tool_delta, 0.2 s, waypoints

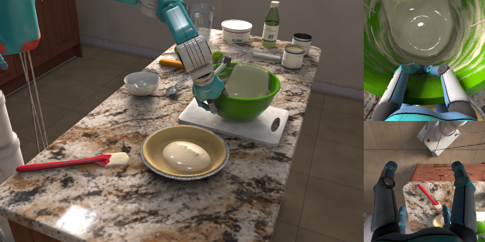R -469 367 758, 0 100 0, 93 0 38, 126, tips 0 -73 123, 72 0 123, 0 72 123, -72 0 123. L 112 532 894, 34 89 32, 94 -32 -10, 2, tips 0 8 121, 9 0 121, 0 -7 122, -6 0 121. Camera 598, 2 54 84, 100 -3 0

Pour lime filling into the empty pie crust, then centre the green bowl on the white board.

R500500500500500500500 L499499503498502500498t497478484i493504496m491527479r532503468
